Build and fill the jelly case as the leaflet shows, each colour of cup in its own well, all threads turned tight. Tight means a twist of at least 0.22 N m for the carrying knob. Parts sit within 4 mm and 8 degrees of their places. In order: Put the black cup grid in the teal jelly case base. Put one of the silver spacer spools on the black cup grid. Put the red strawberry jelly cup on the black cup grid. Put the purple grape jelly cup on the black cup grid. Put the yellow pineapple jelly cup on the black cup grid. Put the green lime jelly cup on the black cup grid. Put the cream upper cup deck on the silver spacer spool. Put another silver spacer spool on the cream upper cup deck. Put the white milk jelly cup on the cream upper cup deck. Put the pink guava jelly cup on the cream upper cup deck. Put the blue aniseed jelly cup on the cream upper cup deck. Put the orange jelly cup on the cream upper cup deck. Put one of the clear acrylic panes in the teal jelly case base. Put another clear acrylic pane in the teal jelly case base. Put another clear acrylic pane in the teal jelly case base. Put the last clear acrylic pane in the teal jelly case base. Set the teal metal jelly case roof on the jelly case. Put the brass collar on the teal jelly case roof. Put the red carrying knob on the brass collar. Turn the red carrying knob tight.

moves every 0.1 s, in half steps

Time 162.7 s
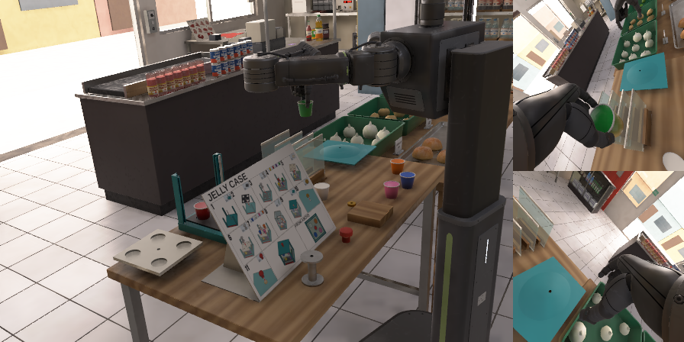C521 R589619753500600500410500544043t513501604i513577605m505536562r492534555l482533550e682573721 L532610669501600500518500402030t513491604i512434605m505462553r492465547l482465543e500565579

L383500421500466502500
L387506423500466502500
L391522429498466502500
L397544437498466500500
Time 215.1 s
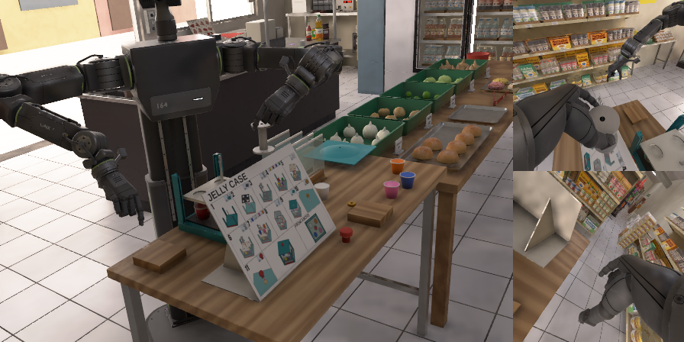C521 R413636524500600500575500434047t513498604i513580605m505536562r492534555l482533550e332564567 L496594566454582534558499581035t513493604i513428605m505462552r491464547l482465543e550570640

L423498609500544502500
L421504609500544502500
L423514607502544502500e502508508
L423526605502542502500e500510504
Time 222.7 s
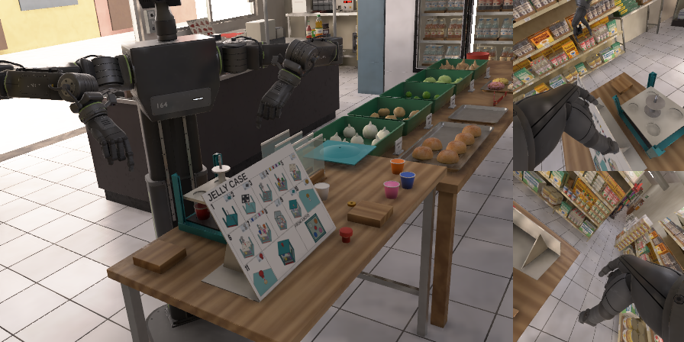C521 R413601524501600500575500434047t513498604i513580605m505536562r492534555l482533550e328555572 L504601593482595527562490578049t513503604i513419605m505464562r491466556l482467550e555568666

L615498445487460483500
L617500445487462483500
L617500445487462483500
L615500445487462481500
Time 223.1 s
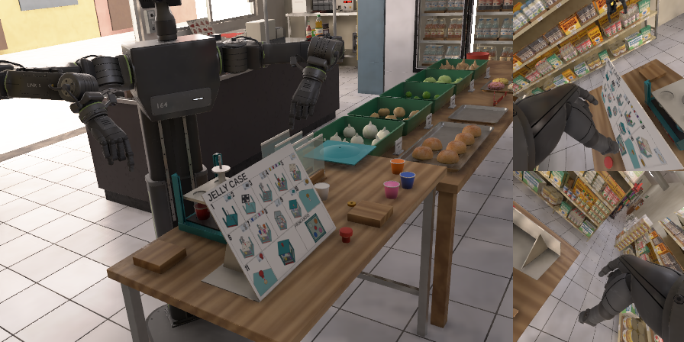C521 R413601524500600500575500434047t513498604i513580605m505536562r492534555l482533550e328555572 L525601583486598516541491591049t513503604i513419605m505464562r491466556l482467550e555567669

L615502445487460481500e502492490
L613502443487460481500
L613502445487462481500
L611502445487462483500
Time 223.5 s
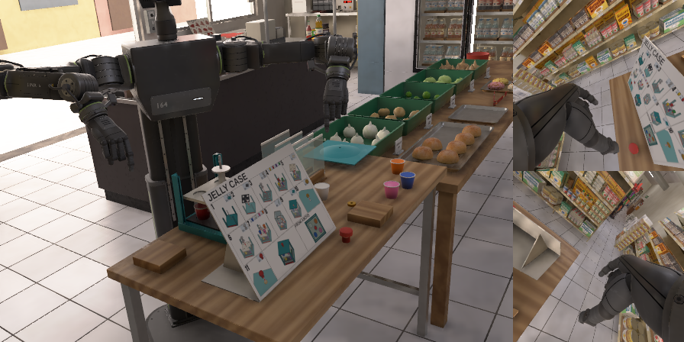C521 R413601524500600500575500434047t513498604i513580605m505536562r492534555l482533550e328555572 L545601573493600506519495598049t513503604i513419605m505464562r491466556l482467550e555566667

L598502450489466483500
L582502460491472486500
L551500474492482490500
hold
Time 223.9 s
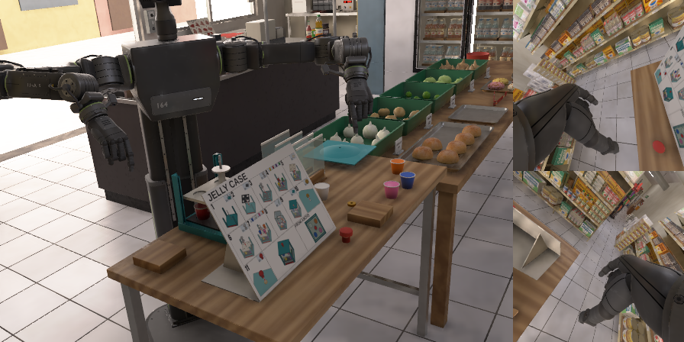C521 R413601524500600500575500434047t513498604i513580605m505536562r492534555l482533550e328555572 L558601566499600501503499600049t513503604i513419605m505464562r491466556l482467550e555567663

hold
L500500502
hold
hold
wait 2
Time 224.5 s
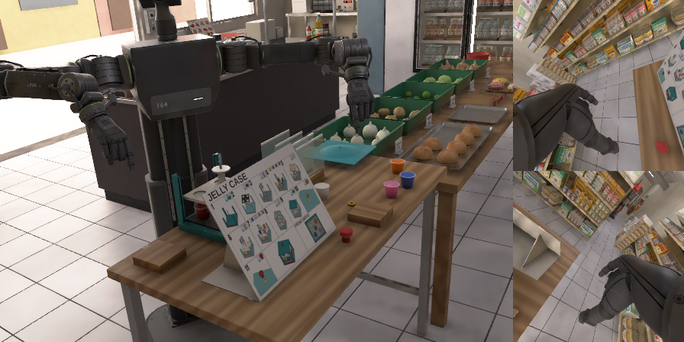C521 R413601524500600500575500434047t513498604i513580605m505536562r492534555l482533550e328555572 L558601566500600500503500600049t513503604i513419605m505464562r491466556l482467550e555567663

R498500502
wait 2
B498501500
B493506500
B485512500
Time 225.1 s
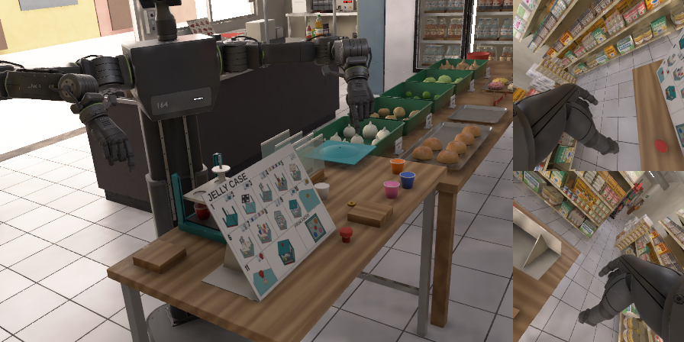C521 R413602525501600500575500434047t513498604i513580605m505536562r492534555l482533550e328555574 L558601567500600500503500600049t513503604i513419605m505464562r491466556l482467550e555567664

B476518500
B468524500
B462529501
R502496506 B457533501
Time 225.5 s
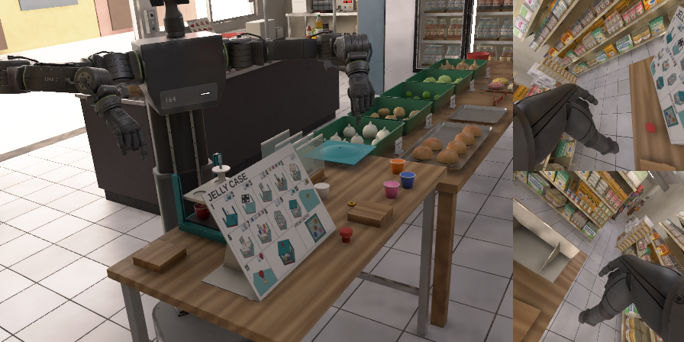C521 R418601544501600500575499434047t513498604i513580605m505536562r492534555l482533550e332555590 L563601586500600500502500600049t513503604i513419605m505464562r491466556l482467550e559567681

B453537500
B449539500
B447541500
B446541501
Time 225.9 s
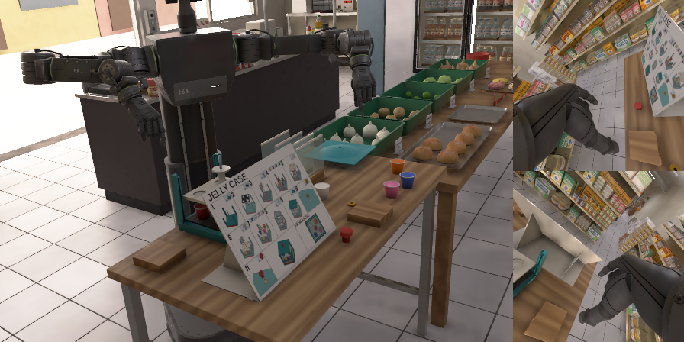C521 R425601571500600500575500434047t513498604i513580605m505536562r492534555l482533550e339555616 L570601613500600500502500600049t513503604i513419605m505464562r491466556l482467550e566567707

B447541501
B448540501
L498500498 B451538500
B456534500
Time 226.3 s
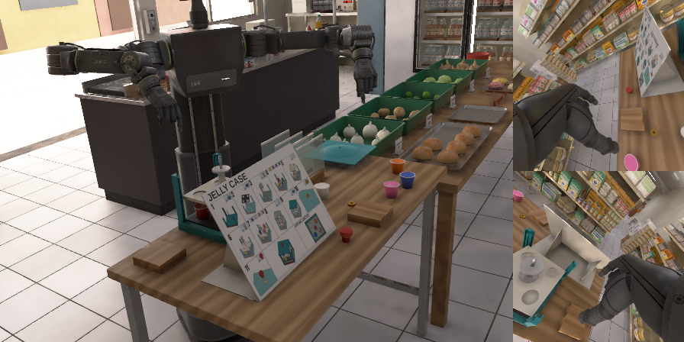C521 R432601599500600500575500434047t513498604i513580605m505536562r492534555l482533550e346555643 L577601641500600500502500600049t513503604i513419605m505464562r491466556l482467550e573567735

B461530500
B467525500
B474519500
B482514500
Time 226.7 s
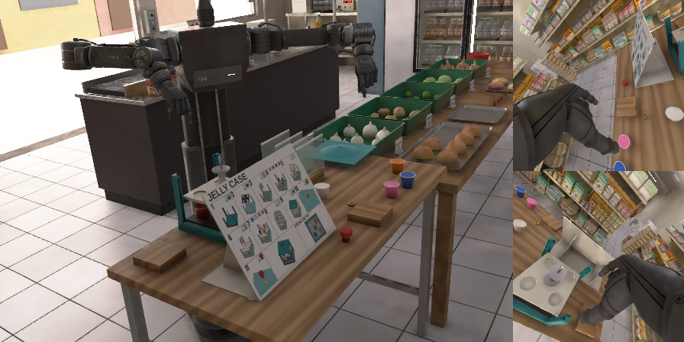C521 R436601615500600500575500434047t513498604i513580605m505536562r492534555l482533550e350555661 L581601658500600500502500600049t513503604i513419605m505464562r491466556l482467550e577567752

B490508500
hold
hold
hold
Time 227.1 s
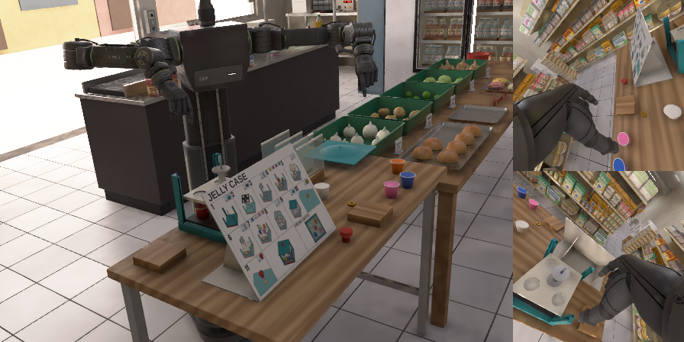C521 R437602616500600500575500434047t513498604i513580605m505536562r492534555l482533550e351555664 L582601658500600500502500600049t513503604i513419605m505464562r491466556l482467550e578567756

hold
hold
hold
hold
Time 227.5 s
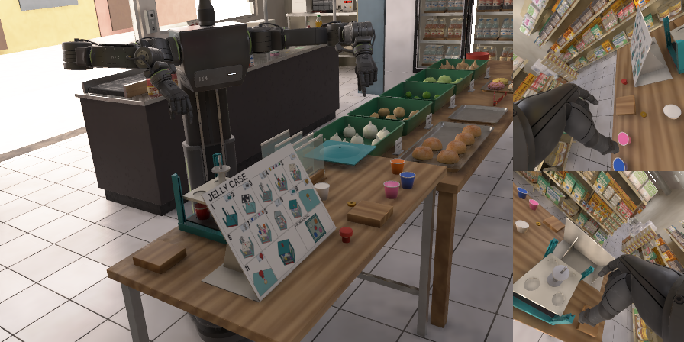C521 R436601617500600500575500434047t513498604i513580605m505536562r492534555l482533550e351555664 L581601659500600500502500600049t513503604i513419605m505464562r491466556l482467550e578567756

hold
hold
hold
hold
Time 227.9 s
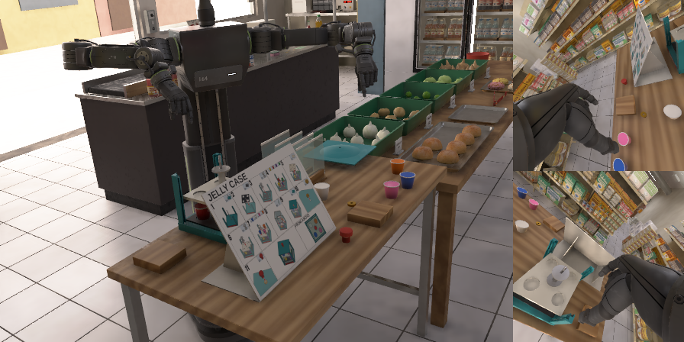C521 R436601616500600500575500434047t513498604i513580605m505536562r492534555l482533550e351555664 L581601659500600500502500600049t513503604i513419605m505464562r491466556l482467550e578567756

hold
R500502504 L498502502
R500514502e502514498 L498514502e500516496
R498532502e502532498 L498532502e500534496
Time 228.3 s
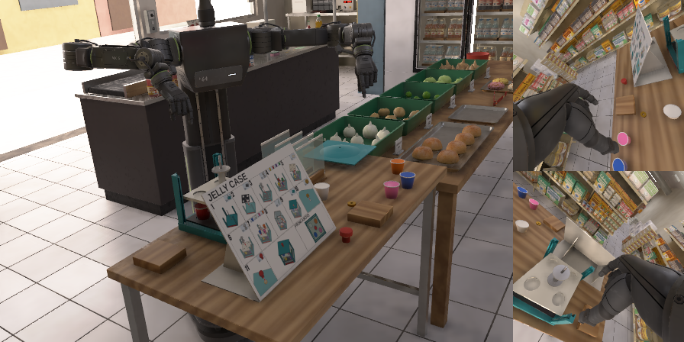C521 R436603617500600500575500434047t513498604i513580605m505536562r492534555l482533550e351556664 L581603659500600500502500600049t513503604i513419605m505464562r491466556l482467550e578567756

R498550500e502548498 L500550502e500548498
R498560502e502556498 L500560502e500556498
R500564502e502558498 L500564502e500558498
R500560502e502558498 L498560502e500560496
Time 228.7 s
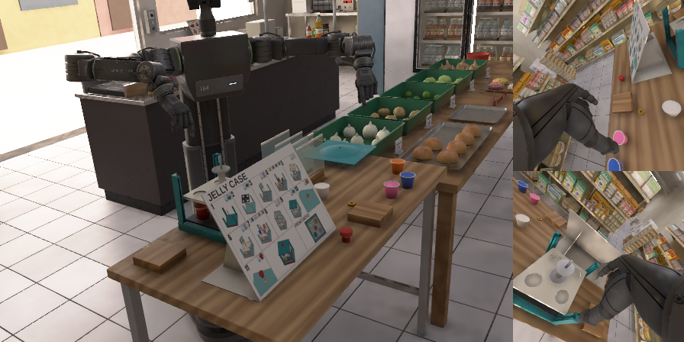C521 R436613617500600500575500434047t513498604i513580605m505536562r492534555l482533550e351565664 L581613659500600500502500600049t513503604i513419605m505464562r491466556l482467550e578576756

R500552502e502556498 L498552502e500558496
R498538502e502548498 L498538502e500550496
hold
hold
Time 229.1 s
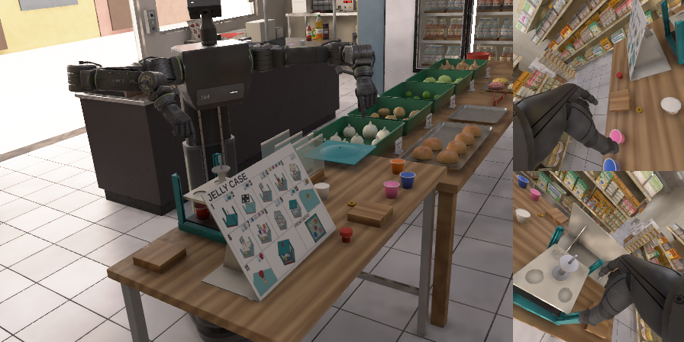C521 R436619616500600500575500434047t513498604i513580605m505536562r492534555l482533550e351573664 L581619659500600500502500600049t513503604i513419605m505464562r491466556l482467550e578585756

hold
R496502500 L496502502500502500500t500499500i500501500
R481508485 L484520499500508498500t500497501i500504501
R461514468 L468540497498518496500t500492501i500508501m500500499r500500499l500500499
R438520447 L452564494496528494500t500498500i500502500m500499500r501500500l501500500
